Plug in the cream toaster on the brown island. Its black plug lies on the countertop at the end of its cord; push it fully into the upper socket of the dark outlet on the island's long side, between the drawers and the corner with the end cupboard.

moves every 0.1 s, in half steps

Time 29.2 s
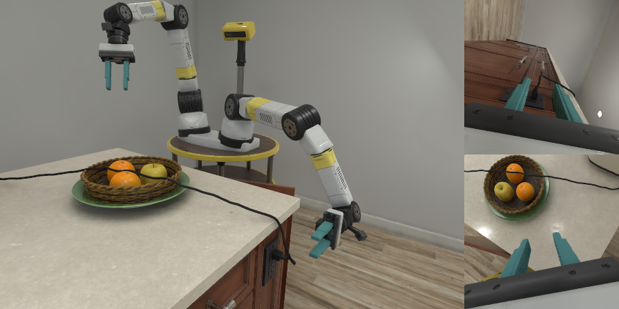C516 R403518507507591458401500484044e433445616 L560615428438500421500400500043e561541504

hold
hold
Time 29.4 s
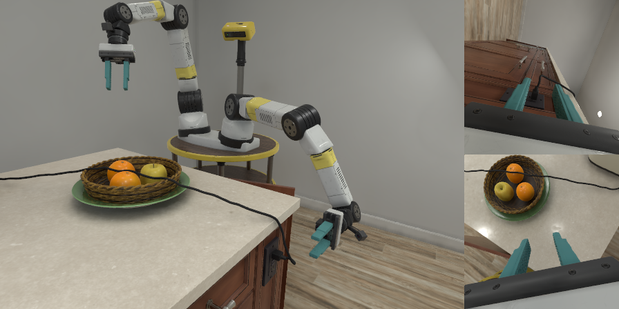C516 R403518507507591458401500484044e433445616 L560615428438500421500400500043e561541504

done
